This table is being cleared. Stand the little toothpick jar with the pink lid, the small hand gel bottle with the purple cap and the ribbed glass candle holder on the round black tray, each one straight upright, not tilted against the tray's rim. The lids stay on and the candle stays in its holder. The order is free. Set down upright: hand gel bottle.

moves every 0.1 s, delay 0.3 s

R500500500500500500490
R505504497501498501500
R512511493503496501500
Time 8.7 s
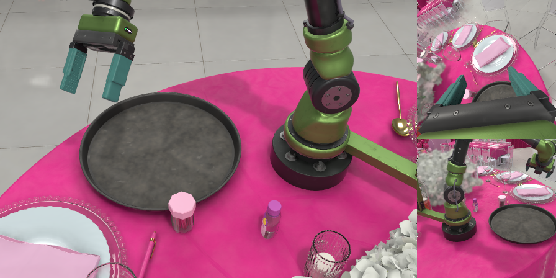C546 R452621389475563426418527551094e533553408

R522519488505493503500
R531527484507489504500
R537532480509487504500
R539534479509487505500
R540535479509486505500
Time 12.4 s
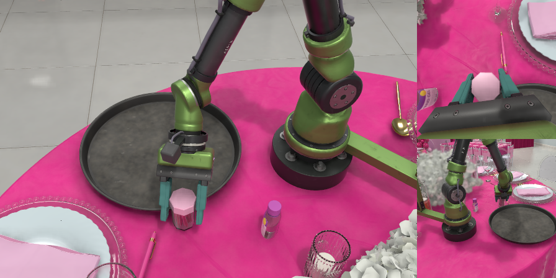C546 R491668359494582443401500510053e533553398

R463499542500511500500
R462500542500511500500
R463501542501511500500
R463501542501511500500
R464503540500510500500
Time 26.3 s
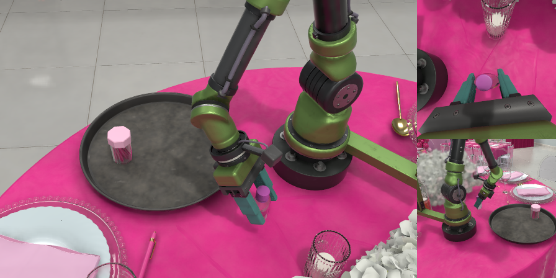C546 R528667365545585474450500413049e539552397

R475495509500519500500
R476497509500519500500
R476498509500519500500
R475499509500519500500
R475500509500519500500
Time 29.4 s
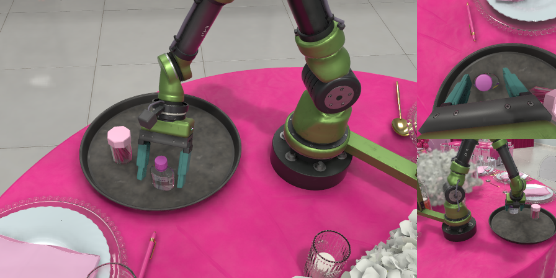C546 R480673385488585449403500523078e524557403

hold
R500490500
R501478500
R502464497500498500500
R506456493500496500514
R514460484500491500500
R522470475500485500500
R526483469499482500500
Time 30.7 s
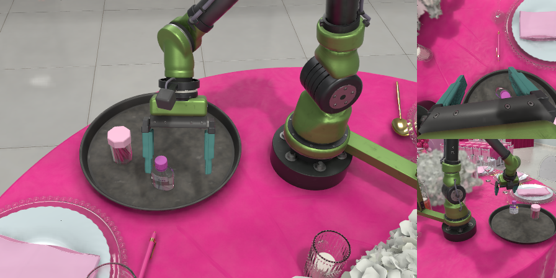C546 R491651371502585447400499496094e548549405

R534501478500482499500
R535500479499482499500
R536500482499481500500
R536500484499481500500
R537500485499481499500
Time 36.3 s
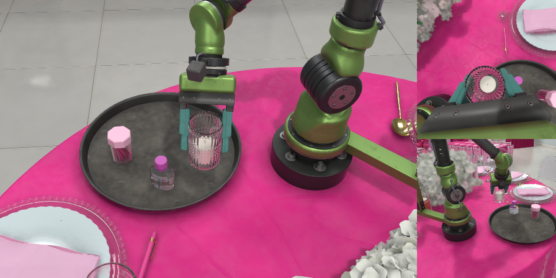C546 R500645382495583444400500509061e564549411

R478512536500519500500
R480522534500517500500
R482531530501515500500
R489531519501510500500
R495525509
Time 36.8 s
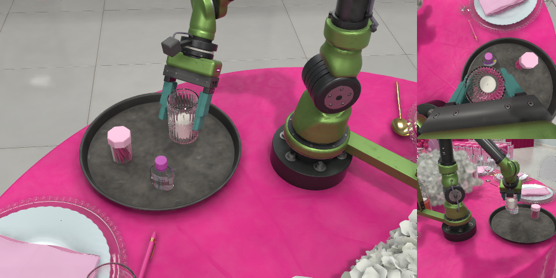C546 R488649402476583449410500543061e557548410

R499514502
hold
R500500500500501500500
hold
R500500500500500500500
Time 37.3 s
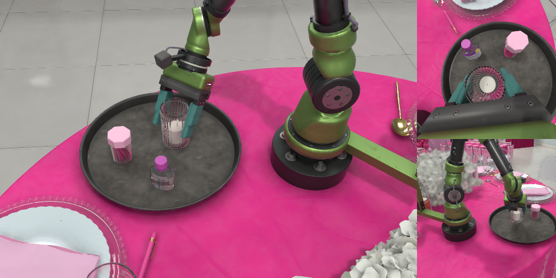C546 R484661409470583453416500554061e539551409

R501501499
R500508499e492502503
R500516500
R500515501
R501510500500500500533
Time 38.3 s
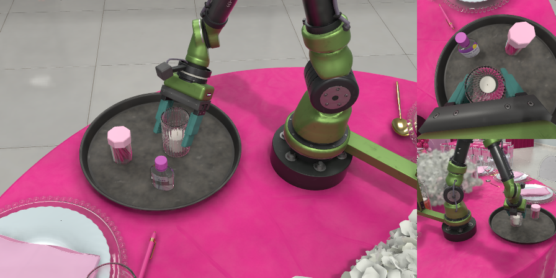C546 R484668409470583453416500554069e532553410

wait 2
R502493502
R503484505
R505473508
R506465510
R507460512
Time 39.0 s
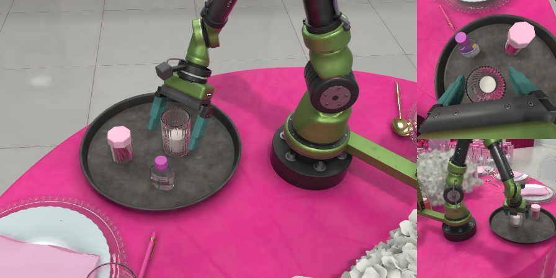C546 R484667409470583453416500554094e533553410

R508458512
R508460512
R507463511
R505472509
R503481506
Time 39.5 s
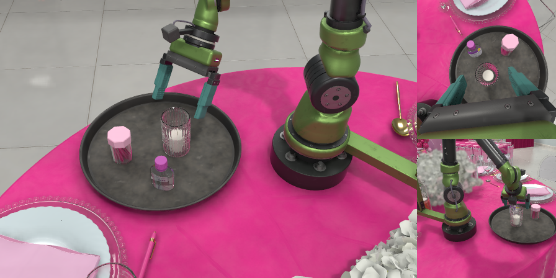C546 R487650414470583453416500554094e555549411

R501491502
R500497500
hold
hold
hold
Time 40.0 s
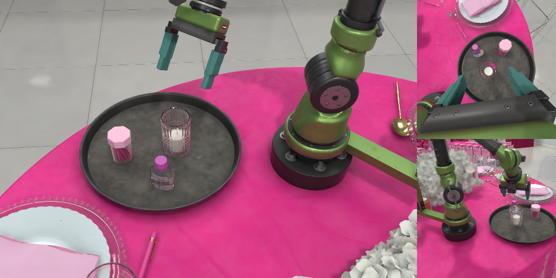C546 R490635419470583453416500554094e566549411

hold
hold
hold
hold
hold
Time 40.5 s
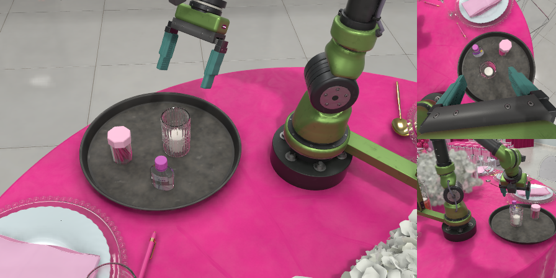C546 R490635419470583453416500554094e566549411

hold
hold
hold
hold
hold
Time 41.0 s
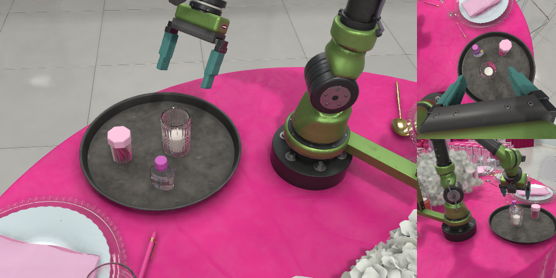C546 R490635419470583453416500554094e566549411

done
